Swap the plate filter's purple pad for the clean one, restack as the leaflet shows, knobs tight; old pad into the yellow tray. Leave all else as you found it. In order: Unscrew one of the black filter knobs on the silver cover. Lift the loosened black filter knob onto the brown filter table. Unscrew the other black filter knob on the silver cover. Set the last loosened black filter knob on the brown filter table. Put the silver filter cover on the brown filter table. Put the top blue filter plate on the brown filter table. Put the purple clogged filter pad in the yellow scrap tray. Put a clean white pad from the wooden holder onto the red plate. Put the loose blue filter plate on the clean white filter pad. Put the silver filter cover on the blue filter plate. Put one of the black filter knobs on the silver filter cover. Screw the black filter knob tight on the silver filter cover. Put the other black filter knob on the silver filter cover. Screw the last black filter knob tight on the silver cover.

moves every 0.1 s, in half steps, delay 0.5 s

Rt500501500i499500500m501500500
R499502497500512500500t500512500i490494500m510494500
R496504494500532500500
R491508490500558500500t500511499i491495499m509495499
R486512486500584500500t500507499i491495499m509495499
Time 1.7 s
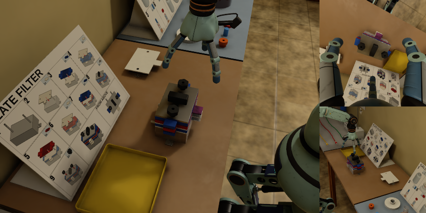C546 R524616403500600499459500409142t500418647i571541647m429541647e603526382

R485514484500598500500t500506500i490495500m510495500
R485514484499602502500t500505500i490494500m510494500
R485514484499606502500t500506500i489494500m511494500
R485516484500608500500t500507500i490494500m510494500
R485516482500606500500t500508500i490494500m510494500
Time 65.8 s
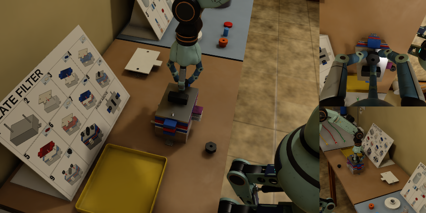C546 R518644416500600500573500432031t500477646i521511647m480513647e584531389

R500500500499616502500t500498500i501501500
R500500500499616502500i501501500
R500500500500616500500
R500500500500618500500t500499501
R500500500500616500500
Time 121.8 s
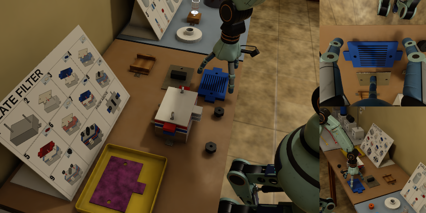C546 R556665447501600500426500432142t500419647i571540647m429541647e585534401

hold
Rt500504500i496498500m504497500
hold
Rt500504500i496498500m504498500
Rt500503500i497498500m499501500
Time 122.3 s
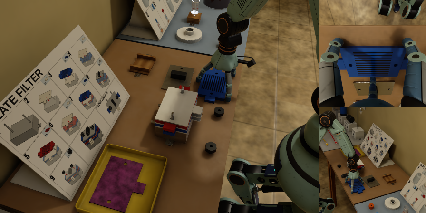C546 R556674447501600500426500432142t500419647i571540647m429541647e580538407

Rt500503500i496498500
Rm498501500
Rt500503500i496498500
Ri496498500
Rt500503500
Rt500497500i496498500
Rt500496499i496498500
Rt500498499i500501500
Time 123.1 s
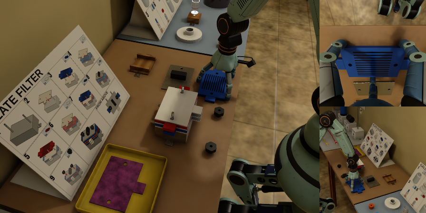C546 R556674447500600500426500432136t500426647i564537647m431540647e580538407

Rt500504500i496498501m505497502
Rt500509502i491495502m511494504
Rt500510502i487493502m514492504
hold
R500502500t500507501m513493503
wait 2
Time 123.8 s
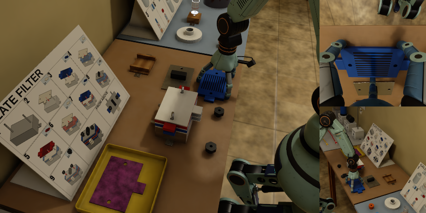C546 R556674447500600500426500432132t500426647i560534647m431540647e580538407

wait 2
R500496500
R500488500
R500478500
R500470500i491499501
R500466500i491500500
R500468500
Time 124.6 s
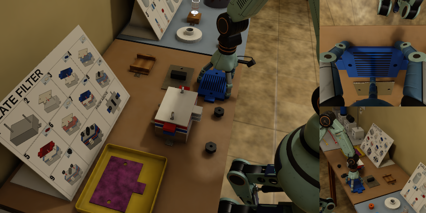C546 R556674447501600499426500433124t500432648i557531648m433539647e580538407

R499480502m513492503
Rm513492504
Ri491501501
hold
R501496498i491498501m513493504
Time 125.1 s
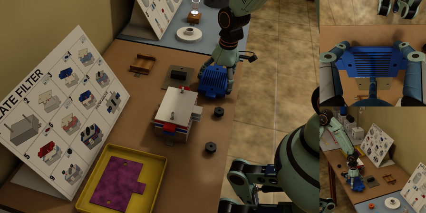C546 R556668447500600500426500432122t500433648i556529648m433539647e583535403

R501478498
R500458500
R500434500
R497414497
R483416477
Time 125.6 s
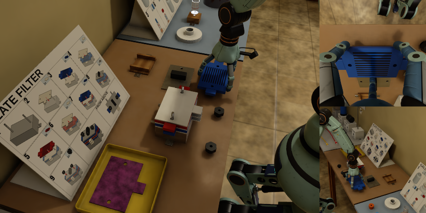C546 R556665447501600500426500432122t500433648i555529648m432538647e584534402

R465430455
R449462435i491500500
R439486423
R436498419
R436500419
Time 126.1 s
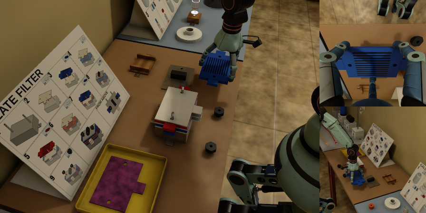C546 R556651447500600500426500432122t500433648i555528648m432538647e591530393

R436502417
R434502417
R434500417
R439500421
R450502433
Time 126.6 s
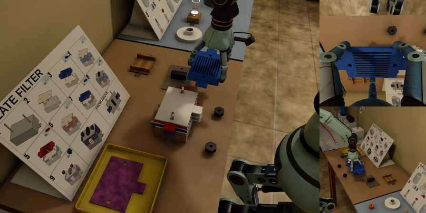C546 R542642429501600501426501432122t500433648i555528648m432538647e596527385

R461502450
R475508470
R488514487
R495510496
Ri491501501
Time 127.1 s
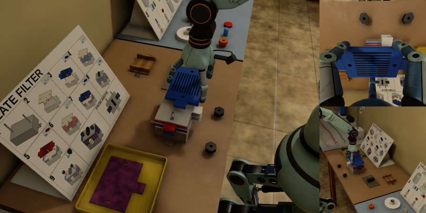C546 R525642407501600501426502432121t500433648i555528648m432538647e592528385

hold
hold
R500502500i492499501
R501506498
R501508498
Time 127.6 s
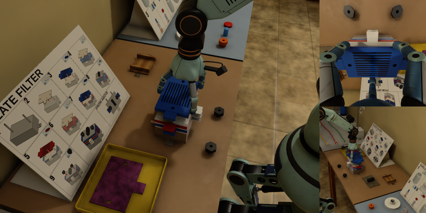C546 R519644399501600500426501432121t500433648i555528648m432538647e587530386

R500508500
R500510500
R500510500
R500508500
R502508501
R502510501
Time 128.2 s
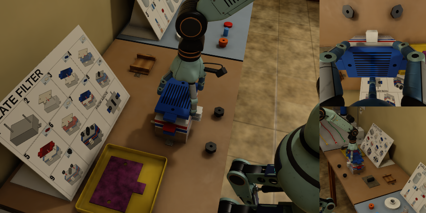C546 R519645399501600500426501432122t500433648i555528648m432538647e587530386

R500510500
R500510500
R500510500
R500508500
R498508499500500500500
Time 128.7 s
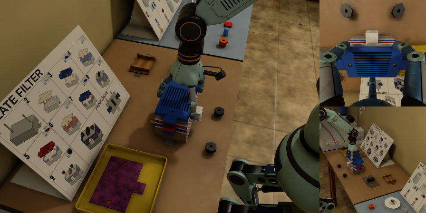C546 R519648399501600500426501432122t500433648i555528648m432538647e585531386

R500508500
R500508500
R500508500
hold
R500498500
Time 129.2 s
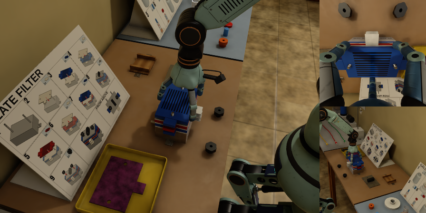C546 R519651399501600500426501432122t500433648i555528648m432538647e583531387

hold
Ri492501500
hold
hold
hold
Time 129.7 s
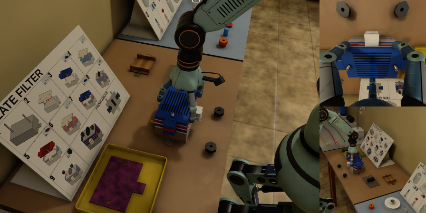C546 R519653399501600500426501432121t500433648i554527648m432538647e582532387

Rt500502500i495500500m507496502
Rt500501500i499500500m501500500
Rt500498500i502501500m498501500
Rt500496500i504502500
Rt500488500i513509500
Rt500487499i515512499m500501500
Rt500491499i511510499
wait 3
R500492500
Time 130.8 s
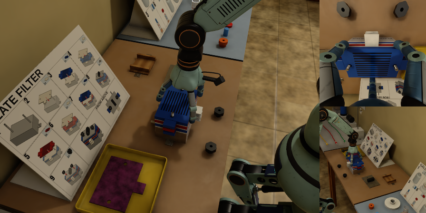C546 R519652399501600500426501432130t500428648i559530648m429540647e582532387

R500474500
R500458506500498500500t500510500i491496500m509495500
R501450522500494500500t500511500i490495500m510494500
R500458547500488500500t500510499i491495499m510495500
R498476576500480500500t500507499i492496499m509495499
